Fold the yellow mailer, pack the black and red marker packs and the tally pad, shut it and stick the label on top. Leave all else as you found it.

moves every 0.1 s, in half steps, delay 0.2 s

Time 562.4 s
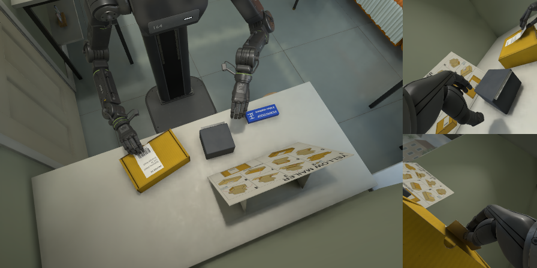C568 R451721322549553430530415457000t513535604i517544606m504545605r489540602l477541592e395707429 L540709359495594466516535592053t513494604i517428606m503428605r489428602l477426591e574700461

Rt500497500i499503500m500503500r500503500l500504500
Rt500492500i500508500m500507500r500509500l500509500
Rt500490500i501507500l500512500
Rt500491500r500508500l500509500
Rt500494500r500506500
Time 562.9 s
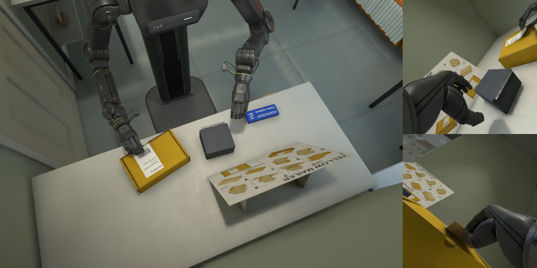C568 R451721322549553430530415457009t512529604i516551606m504551605r489547602l477549592e395707429 L540709359495594466516535592053t513494604i517428606m503428605r489428602l477426591e574700461

Rt500496500i501500500
Rt500498500
hold
Rt500501501
Rt500502501
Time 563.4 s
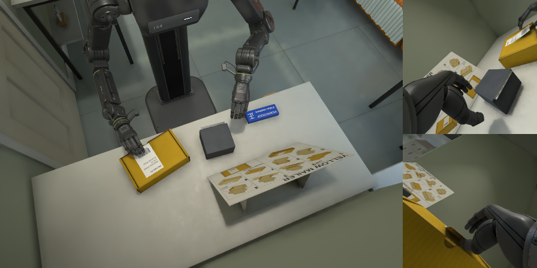C568 R451721322549553430530415457020t513521604i518553606m504553605r489554602l477555592e395707429 L540709359495594466516535592053t513494604i517428606m503428605r489428602l477426591e574700461

hold
Rt500503500
hold
Rt500501500i500502500m500502501r500501500l500502500
R500496500506498504500t500499500r500502500l500503500
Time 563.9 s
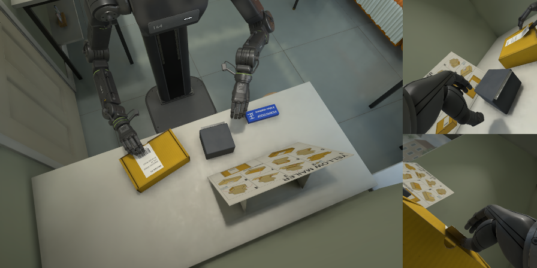C568 R451721322549553430530415457017t513523605i518553606m504553605r489554602l477555592e395707429 L540709359495594466516535592053t513494604i517428606m503428605r489428602l477426591e574700461

R503492496514498506500i500501500m500501500r500501500l500501500
R504488494521496510500t500496500i500503500m500504500r500503500l500503500
R504488496523496511500t500499499i500501499m500501499r501500500l500500499
R506490495527494513500t500494499i500505500m500505500r500504500l500504500
R507492492533494517500t500497499i500501500m500501500r500501500l500501500
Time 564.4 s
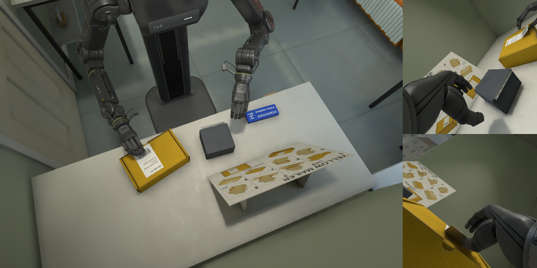C568 R451720321548559435533419452021t512522605i518555606m504556605r489556602l477558592e388704425 L540709359495594466516535592053t513494604i517428606m503428605r489428602l477426591e574700461

R508494489537494520500t501493499i500505500m500505500r500505500l500505500e411384373
R508496489539494519500t501496500i500502500m500502500r500503500l500503500e430374365
R506496490539494519500t501494500i500505500m500504500r500505500l500505500e455376371
R504498491539496519500t501495500m500503500
R502500490539496520500t501495500i500504500m500504500r500503500l500504500
